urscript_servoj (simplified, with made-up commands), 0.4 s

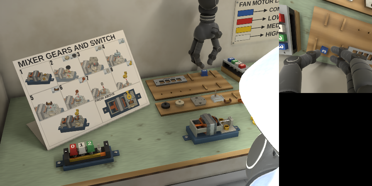R joints 21 128 -42 91 -74 35 33, 329 -949 78, 0 0 -100, 74 67 0, 26, tips 0 -25 177, 15 24 178, -15 24 178. Torso joints 361. Base. Camera 184 333 662, 29 -82 -50, -95 -31 -5
servoj([0.3739, 2.2416, -0.7390, 1.5898, -1.2860, 0.6090, 0.5737])
rq_move(211)
set_thumb([0.000, -0.025, 0.177])
set_index([0.015, 0.024, 0.178])
set_middle([-0.015, 0.024, 0.178])
set_torso([0.361])
set_base([0.000, 0.000, 0.0000])

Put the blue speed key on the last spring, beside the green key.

servoj([0.3532, 2.2542, -0.7684, 1.6067, -1.2236, 0.6108, 0.6038])
set_torso([0.362])
set_base([0.000, 0.000, 0.0005])
